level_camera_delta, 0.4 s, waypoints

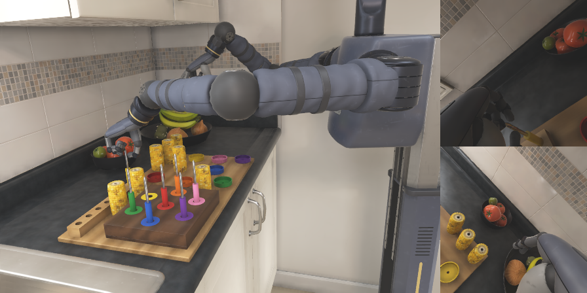R -89 191 1266, 0 100 0, -100 0 8, 96, tips 15 -12 123, 23 106 124, 6 106 125, -10 40 66, -21 39 60. L -287 319 931, -10 99 3, 95 10 -31, 7, tips 17 -31 106, 18 -63 108, 6 -43 74, -10 -40 66, -21 -39 59. Base. Camera 437, -2 31 95, 100 6 0

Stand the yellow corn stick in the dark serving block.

R500500500500500500500t500500500i500500500m500500500r499500500l500500500 L500500500500500500493t500495500i500506500m500500499r500500500l500500499 B500500500
